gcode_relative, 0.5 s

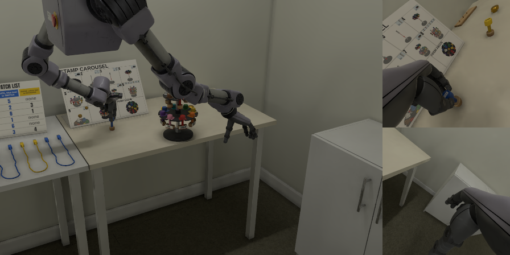R 604 16 890, 0 0 -100, 100 0 0, 96, tips 15 -12 123, 26 105 124, 5 106 125, -16 106 122, -40 102 103. L 232 532 864, 0 1 -100, -50 -87 -1, 17, tips 15 -30 124, 22 -60 126, 5 -63 125, -11 -40 62, -27 -38 56. Base. Camera -311 -1206 1608, 45 80 -41, 87 -49 1

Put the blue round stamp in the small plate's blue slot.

T2 G91 G1 X2.2 Y-0.2 Z23.1 A0.0 B0.0 C-0.5 S1.8
T2 M100 (thumb) 0.0 3.5 0.7
T2 M100 (index) 0.9 -1.5 0.1
T2 M100 (ring) -0.1 -1.0 -4.2
T2 M100 (little) -0.1 -1.0 -3.3
